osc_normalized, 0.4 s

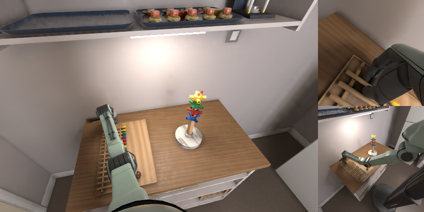R 783 196 29, -15 0 -99, 99 2 -15, 7, tips 19 41 149, 31 68 150, 8 67 150, -13 48 80. Base. Head -11 43. Camera 111 -16 821, 72 -14 -68, -19 -98 0

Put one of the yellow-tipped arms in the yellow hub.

[0.000, 0.000, 0.000, 0.000, 0.000, 0.000, 1.00, 0.005, 0.071, -0.021, -0.007, -0.015, -0.010, -0.005, -0.014, -0.014, 0.000, 0.001, -0.023, 0.000, 0.000, 0.000, 0.000, 0.000]
